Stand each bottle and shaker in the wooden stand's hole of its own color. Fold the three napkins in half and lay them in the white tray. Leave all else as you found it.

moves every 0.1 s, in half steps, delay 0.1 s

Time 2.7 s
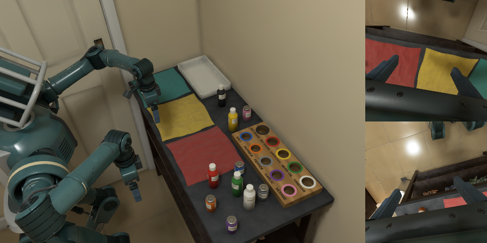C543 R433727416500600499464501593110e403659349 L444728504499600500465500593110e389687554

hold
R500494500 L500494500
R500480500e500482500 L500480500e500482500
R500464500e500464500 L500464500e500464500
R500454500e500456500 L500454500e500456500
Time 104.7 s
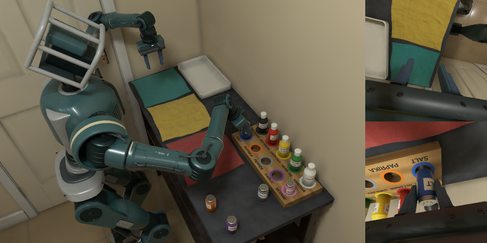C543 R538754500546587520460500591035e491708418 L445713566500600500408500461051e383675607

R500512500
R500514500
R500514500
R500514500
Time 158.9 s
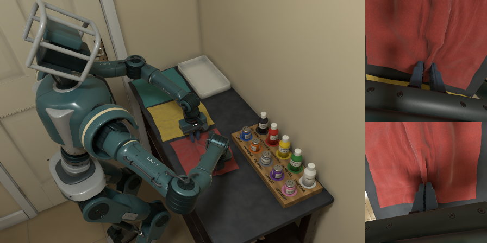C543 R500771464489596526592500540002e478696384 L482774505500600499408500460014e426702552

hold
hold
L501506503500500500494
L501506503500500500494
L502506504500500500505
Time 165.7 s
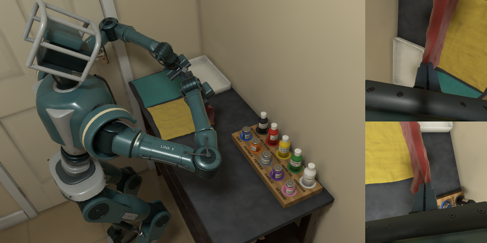C543 R498730518523584550582456536002e496704419 L479733561537589525418544464002e398676591

R505500580505498492500 L504500582507498493500
R506500578505498492500 L505500580505500492500
R508502579505500492500 L507500581505500492500
R508502579507500490500 L508500582505498492500
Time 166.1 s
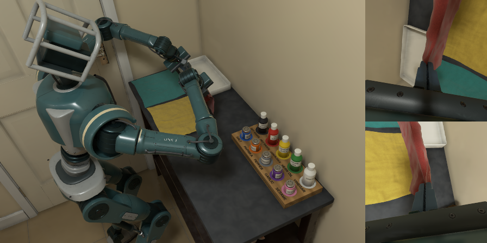C543 R499730536527580554579450535002e498707435 L481733578542586529421550466002e391677596

R508500579505500489500 L508500582505498492500
R508500579504500491500 L507500581505498492500
R508500579504500491500 L507500581505498492500
R506502578504498491500 L507500581505498492500
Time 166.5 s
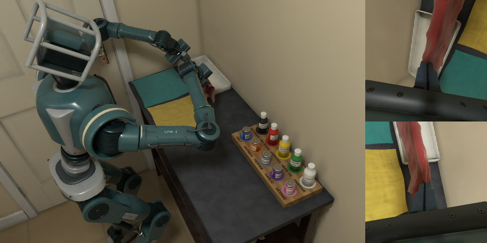C543 R500730554532576557576444532002e496707451 L482732596547582532424556467002e385680600

R504502577505498492500 L505500580505498492500
R506502575504500493500 L504500577504500493500
R505502573503500492500 L504500574504500493500
R504502567503500492500 L505500573504498493500
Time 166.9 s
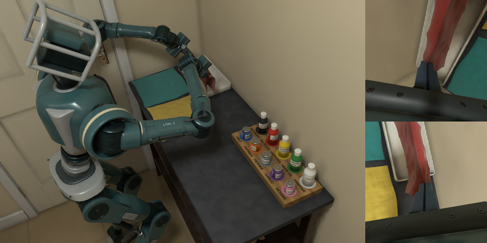C543 R502730571536572559573439531002e492706465 L484732613551578535428562469002e381682601

R506502564503500492500 L506500568504498493500
R508502560503500492500 L507502562504498493500
R509502556504500493500 L509502559504498493500
R513504549504500493500 L514502555504500493500
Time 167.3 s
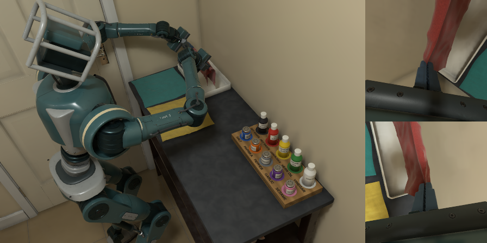C543 R503730585539569561569434530002e486705478 L485733627555575537431566470002e380684602

R518504545503500492500 L518502550503500495500
R522504539503500492500 L520502542503498495500
R524504533503500492500 L522502536504498493500
R528506523502500494500 L526504526504498493500
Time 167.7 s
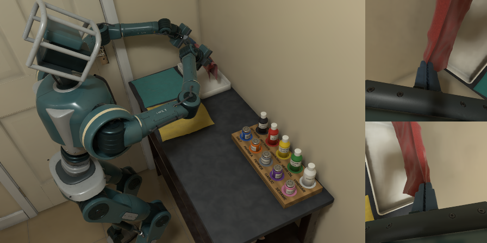C543 R506730596542565563566431528002e481703486 L489733638558572539434569471002e383687601

R528508516502500494500 L527506520503498495500
R527512510502500494500 L526510515503500495500
R523514508 L523512513
R518514505501500496500 L518512509
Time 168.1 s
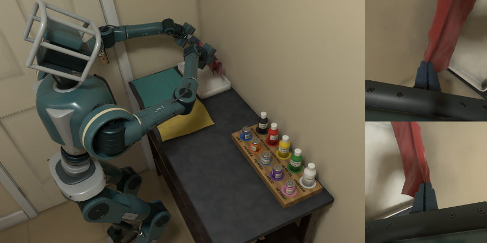C543 R512731600544562564563427527002e477702491 L494735642561568541437572473002e389689598

R517512504 L514510507501498498500
R513510502 L513506506502498497500
R509508501 L508504505
L504504505
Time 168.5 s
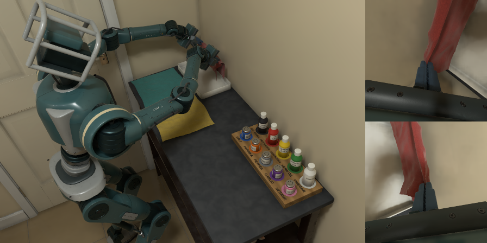C543 R515733601545561565562426527002e475702492 L498737643562567541438574473002e393691595

hold
R504502498
hold
hold
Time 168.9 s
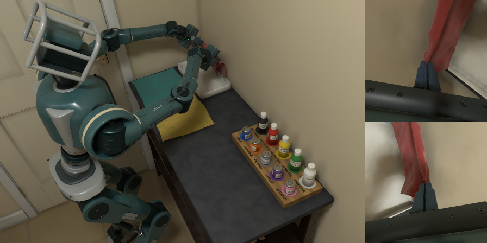C543 R516734602545561565562426527002e475702493 L498737644562567541438574473002e394691595

hold
hold
hold
hold
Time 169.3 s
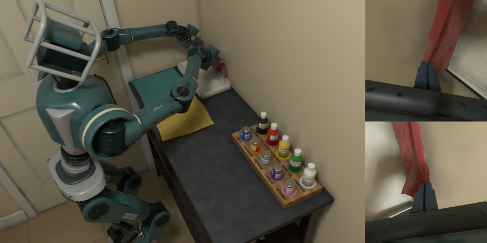C543 R516734602545561565562426527002e475702493 L498737644562567541438574473002e394691595

hold
hold
hold
hold
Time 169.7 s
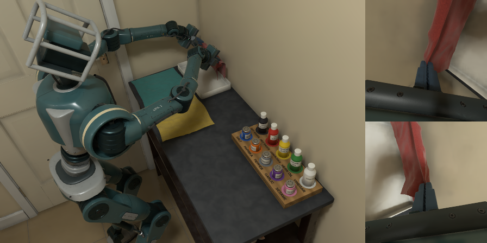C543 R516734602545561565562426527002e475702493 L498737644562567541438574473002e394691595

hold
R503510499 L503506502
R506518502 L506514502
R506524502 L506522502
R503528502 L506526499
R500532500 L504530498
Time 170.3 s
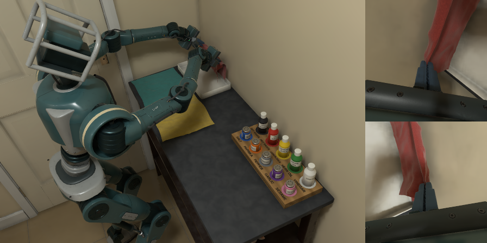C543 R517736602545561565562426526002e473703494 L499740644562567542438574473002e396693594

R497534501 L501532498498500499500
R492534497497502501500 L495534497497502501500
R486534496 L489532495498502503500
R483530493498502503500 L484530492498502503500
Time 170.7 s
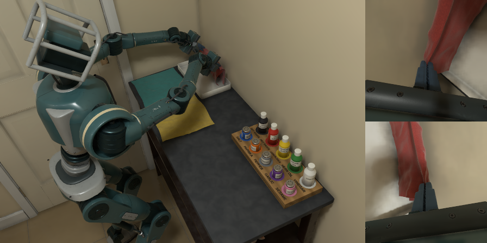C543 R516744602546562564562427527002e471705495 L499747644562567541438573473002e396696593

R479526491497502505500 L481528490495502504500
R476526489494502506500 L478524490494502506500
R476524489494502506500 L476522489496502507500
R476522489496502507500 L474524488496502507500
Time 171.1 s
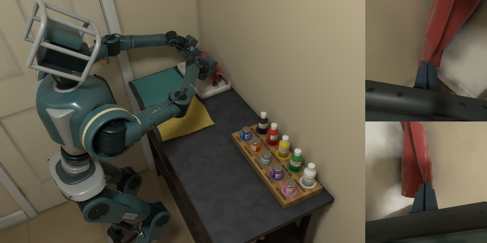C543 R512750600544565561565430528002e472709494 L494753642560571538435570472002e393698595

R473522490495500508500 L473524490495502508500e482496510
R473524490495500508500 L474524488495502508500
R474522488496502507500 L476522489496500507500
R474522488496502507500 L474524488496500507500
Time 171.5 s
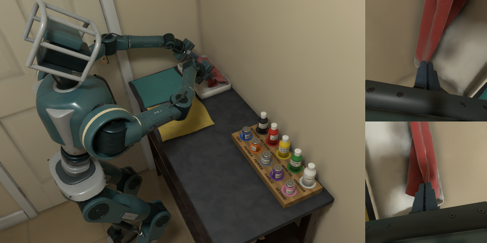C543 R506755598541570558569435530002e472711492 L489758639556575534431565470002e389698597

R473522490496500509500 L473522490495502508500
R475522491496500509500 L476520489495502508500
R478518490495500508500 L479520489495500508500
R479516491495500508500 L479520491495500508500
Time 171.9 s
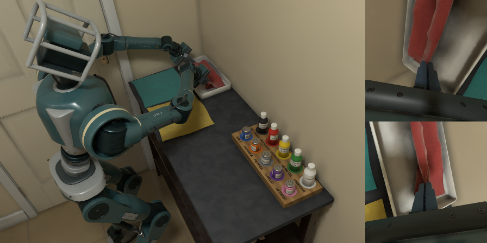C543 R501760596537574556573440531002e473714490 L483763637552580531427560468002e385698599

R481516492495500508500 L481516492496502509500
R483514493495502508500 L486514493496502509500
R484512495496502507500 L487510494496500507500
R489510495497500505500 L489510495497500505500
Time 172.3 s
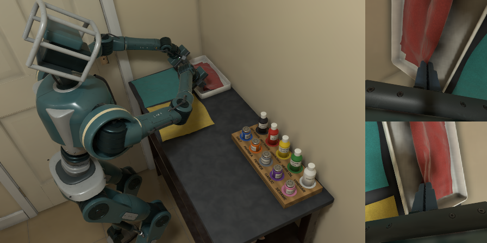C543 R496763594533579552577446533002e472715490 L479767635547584528423554467002e384699599

R491508496497500505500 L491508496497500505500
R493506496 L492506497
R495504497498500503500 L495504497498500503500
R498502499
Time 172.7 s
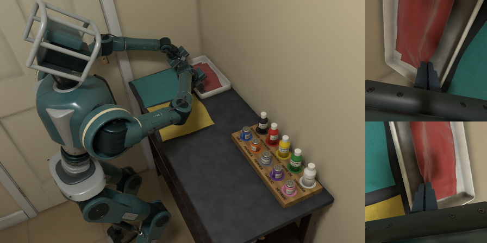C543 R494765593530581550579449534002e472715490 L477768634544586526421551466002e383699600

hold
R500500500
L500500500
R500500500500500500513 L500500500500500500513
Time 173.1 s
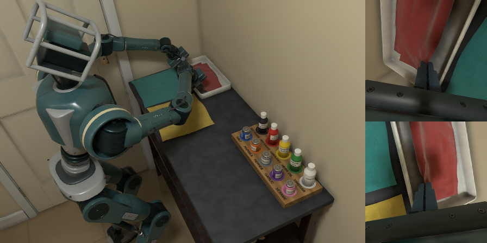C543 R494766593529582550580450535002e471715491 L476769634543587525420549465002e384699599

R504500501 L502496504
R506500502500500500515 L504492505503500499513
R506498502 L503492502502500501500
R502494501498500503500 L500492500498500503500
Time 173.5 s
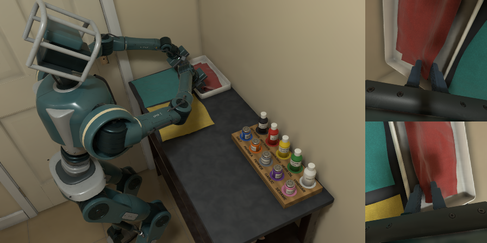C543 R495766593529582550580450535020e471715491 L477768634543586526420550466021e384699599

R498484499498500506500 L497484498497500505500
R492476497497500508505 L493476496497500508506
R490468493495500508500 L489468495495500511500
R486462493492502512507 L486462493492500512506
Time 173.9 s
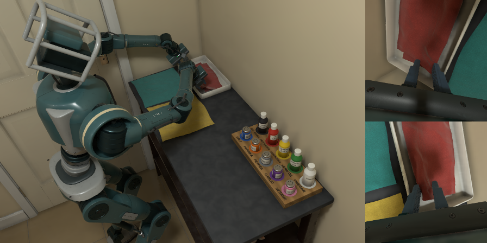C543 R494762592525584548582455536025e472713491 L476764634538589524418545465027e385697599

R485462486492502512500 L483462489492500512500
R486466481492500512503 L484464487493502510504
R492472480495500511500 L488472485493502510500
R493480486496500509500 L492482487496500509500
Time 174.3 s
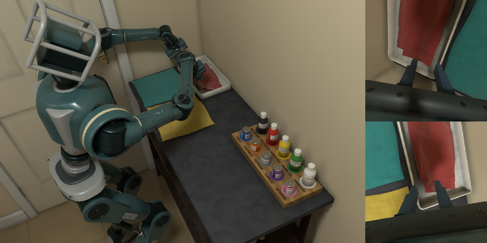C543 R491753589518588543586464537035e474709491 L472755632531593519414536463036e384692600

R497490491 L496492492
hold
hold
L500500500
R498500499 L499500497
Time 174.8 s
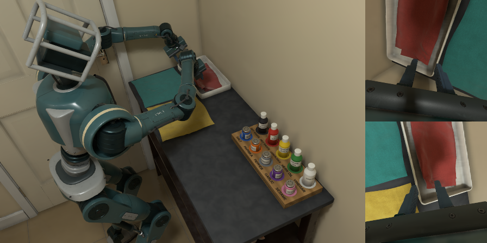C543 R490751587515589542587467538035e476709489 L472754630528594518413533463036e385690600

R498500489499500502500 L498500489499500502500
R497500479498500503504 L496500481498500503503
R498502467497502505500 L495500468497500505500
R494502455496502507506e522520462 L494502455496500507503
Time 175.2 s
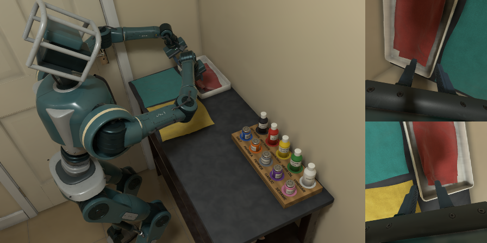C543 R490751584514590541587469538039e477709487 L471753627526595517413531462039e384690600

R491500441495500508500 L491502441495500508500
R490500431495500508503 L488500430492500509503
R485500421493500510500 L485500421492500509500
R482500414492500512500 L483502412492502512500
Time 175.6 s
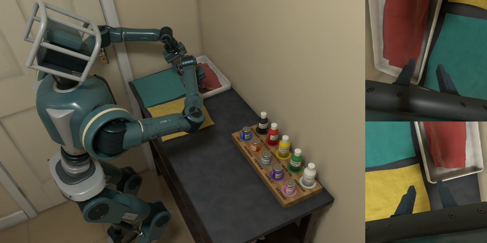C543 R487752570509592538589476539045e484713477 L469754613520597513411524461045e383689601

R482502411491500513500 L482502411492502512500
R480502413491500513500e516508465 L480504413492500512500e509488497
R481504416492500512500 L481508416492500512500
R482508419494500513500 L482510419492500512500
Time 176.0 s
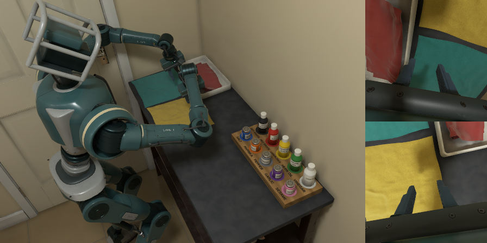C543 R483752551500595532591486540045e489717462 L464754594512599507409514460045e384687600

R484514425494500513500 L484516425492500512500
R483516434493500510500 L484520432493500510500
R483518441495500508500 L485522442495500508500
R485520450495500508500 L485522450495500508500
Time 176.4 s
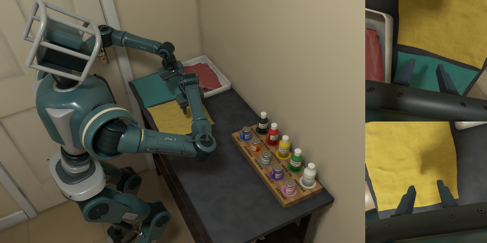C543 R479755534493596528592495540045e492720448 L461758577504600502409505460045e388687599

R486522462 L485524461
R485524471498500503500 L484526473498500503500
R483526482 L485526483
R485528490499500502500 L486528488
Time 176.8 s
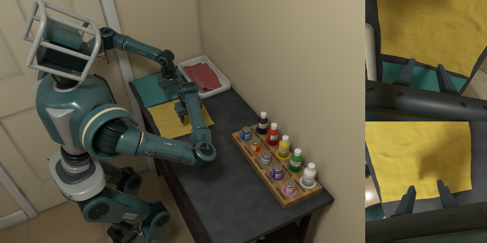C543 R476760526489596526592499540045e491723440 L457763570500600500408500460045e389690598

R489526495 L489528495
R491524496 L492526497
R493522496 L494520498
R497516498 L497514498
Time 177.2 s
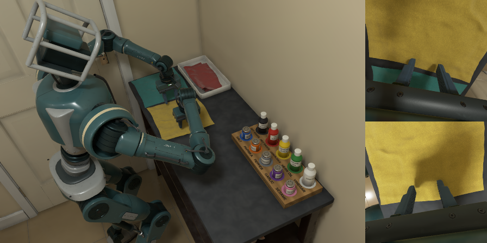C543 R473766525489596525592500540045e490725438 L455769568500600500408500460045e389693598

hold
L500502500
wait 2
R502506501 L502506501
R503512502501500498500 L503512502499500502500
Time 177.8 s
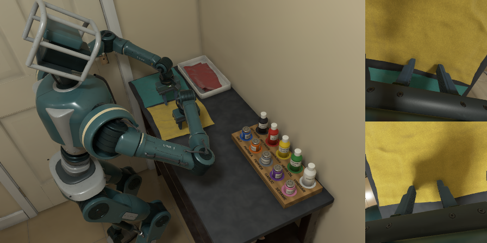C543 R473767525489596525592500540045e489726438 L455770568500600500408500460045e389694598

R503514502 L503514502
R502512501 L502512501
R500512500 L500510500
R500510500 L500510500
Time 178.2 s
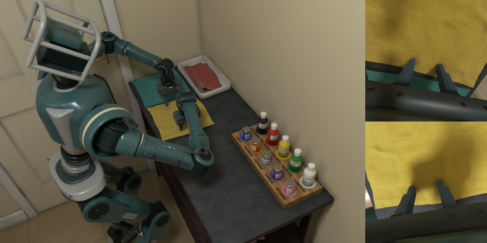C543 R474770525489596526592499540045e489727437 L455773569499600500408499460045e389695597

R500508500 L500508500
R500508500 L500506500
R500510500 L500508500
hold
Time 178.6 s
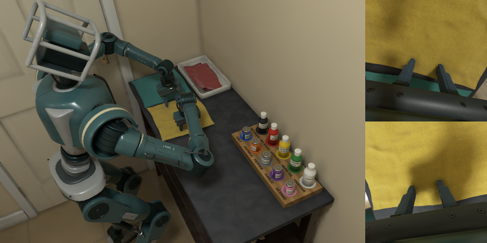C543 R474771525490596526592499540045e489727437 L455774568500600500408500460045e389696597

hold
R500510500498500499494 L500508500500500500494
hold
hold
hold
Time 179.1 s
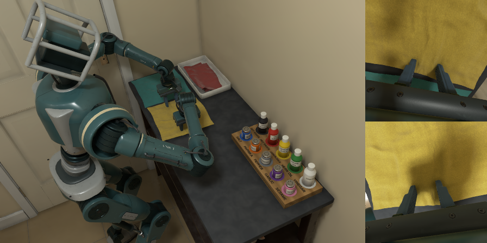C543 R474771525490596526592499540040e489727437 L455774568499600500408499460040e390696597

R501510498500500500494 L502508501500502500494
hold
L500508500500500500500
hold
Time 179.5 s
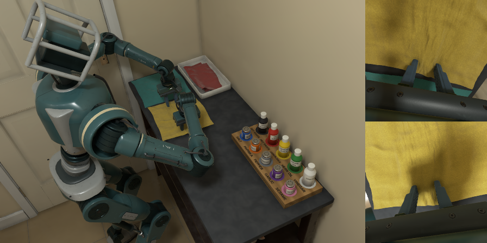C543 R473771525490596526592499540034e489727437 L455774568499600500408499460035e390696597

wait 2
R502502501500500500500 L502502501
hold
R502502501500500500503 L500502500500500500503
L500502500
hold
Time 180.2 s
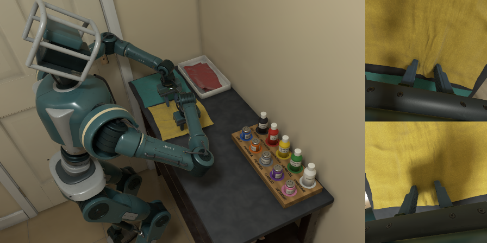C543 R474771526490596526592499540037e489727437 L455774568499600500408499460035e390696597

R500502500500500500497 L500502500500500500497
hold
R500506500 L500506500
R500508500500500500497 L500508500500500500497
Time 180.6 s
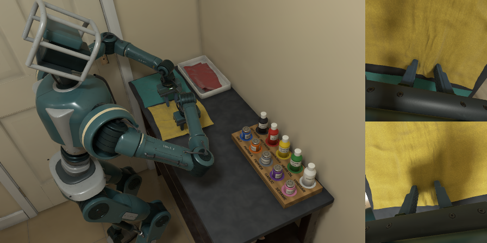C543 R474771526490596526592499540034e489727437 L455774568499600500408499460034e390696597

hold
hold
hold
R500508500500500500493 L502508501500500500493
hold
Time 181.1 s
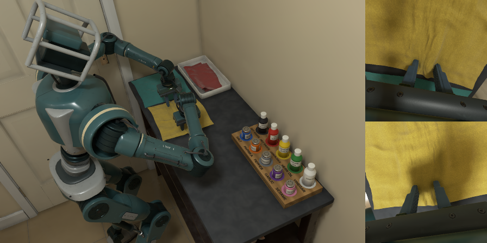C543 R474771526490596526591499540032e489727437 L455774568499600500408499460032e390696597

hold
hold
R502508501500500500495 L500508500500500500495
hold
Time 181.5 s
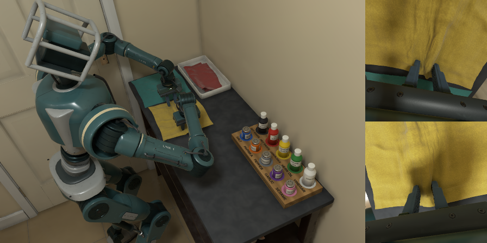C543 R473771526490596527591499540021e489727437 L455774568499600501408500460022e390696597

hold
hold
R503508499498500499494 L500508500500500500494
hold
L501508503
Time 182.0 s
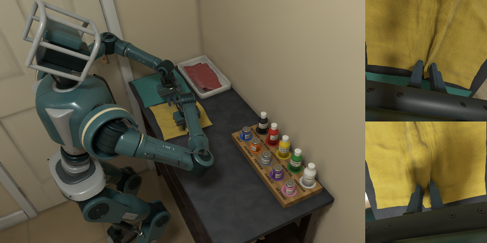C543 R473771526490596526591499541015e489727437 L455774568499600501408500460016e390696597

hold
R500508500500502500495 L501508503500500500495
hold
hold
hold
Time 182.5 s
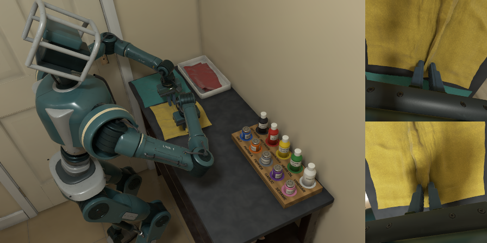C543 R473771526490596527592498540011e489727437 L455774568499600501408500461012e390696597

R503508499499500502496 L501508503500500500495
hold
R501508498498500499503 L503508502500498500503
hold
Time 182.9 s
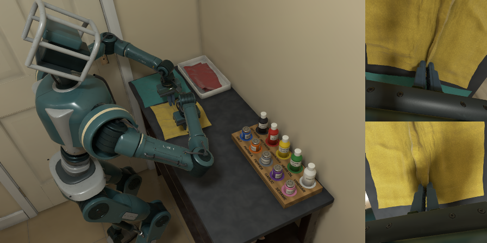C543 R473771526490596527592499540005e489727437 L455774568499600500408499460006e390696597

L501508503500500500500
R500508500499500502500
hold
hold
R502502501500500500500 L502502501
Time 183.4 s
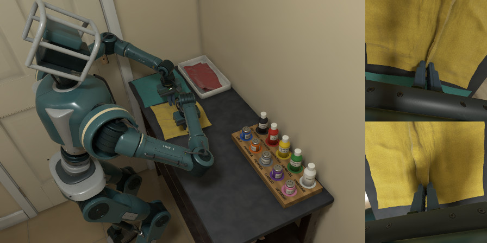C543 R473771526490596526592499540005e489727437 L455774568499600500408499460006e390696597

hold
hold
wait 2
R500502500500500500495 L502502501500500500495
hold
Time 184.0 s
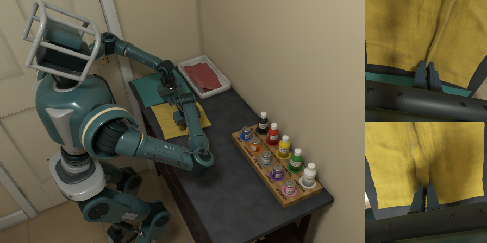C543 R474771526490596526592499540006e489727437 L455774568499600500408499460006e390696597

hold
hold
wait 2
R502494501 L500494500
R502488501499500502500 L500484500
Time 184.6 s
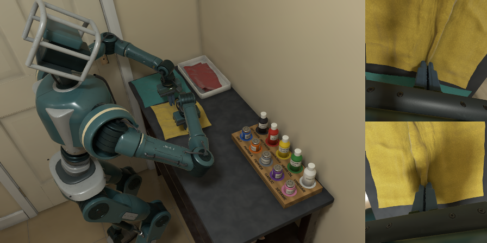C543 R473771526490596526592499540002e489727437 L455774568499600500408499460002e390696597

R500478500 L500474500
R500472500499500502500 L500468500498500499500
R502464501 L500460500
R501458503 L498454499501500498500
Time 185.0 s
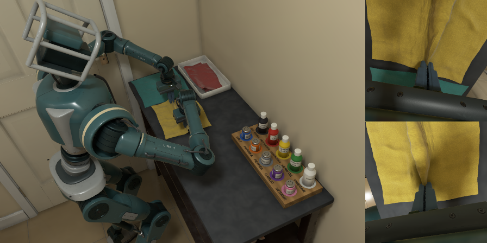C543 R474767526489596526592500540002e490726438 L455769568500600500408500460002e389694598

R501450503501500496500 L500448500503500495500
R502444501502500494500 L500446500504500493500
R503444502505500492500 L502446501504500493500
R503448502507500490500 L504448501505500492500
